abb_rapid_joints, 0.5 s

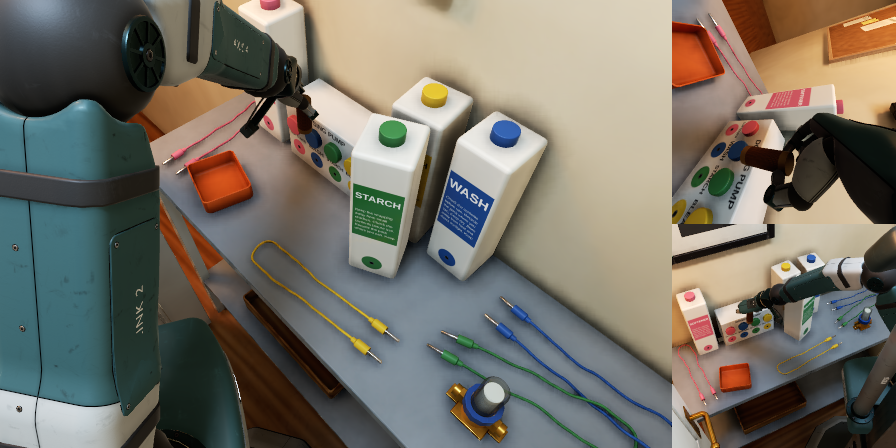R joints -63 30 102 -1 -49, 363 570 228, 56 11 -82, -18 98 0, 15, tips 17 23 107, 18 61 108, 6 45 63. Torso joints 705. Base. Camera 234 -94 760, 16 58 -80, 96 -27 -1
MoveAbsJ [-63.4,29.6,102.0,-0.9,-49.1], vmax, fine, tool0;
g_MoveTo 14.7;
Set_thumb [16.8,23.2,106.8];
Set_index [18.0,60.9,108.4];
Set_middle [6.2,44.9,62.8];
Set_torso [705.4];
Set_base [0.0,0.0,0.0];

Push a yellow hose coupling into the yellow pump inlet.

MoveAbsJ [-59.5,37.5,86.8,6.3,-49.1], vmax, fine, tool0;
g_MoveTo 0.4;
Set_thumb [16.4,25.1,105.4];
Set_index [19.2,54.7,105.5];
Set_middle [6.2,45.4,62.8];
